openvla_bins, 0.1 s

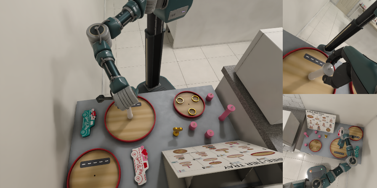R -69 43 762, 1 57 82, -2 -82 57, 32, tips 15 22 124, 24 69 125, 6 68 125, -10 43 56, -22 42 50. Base. Camera 1579, -3 -58 -81

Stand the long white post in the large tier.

128 128 128 129 129 127 44 128 128 128 128 128 128 128 128 128 128 128 128 128 128 128 128 128 128
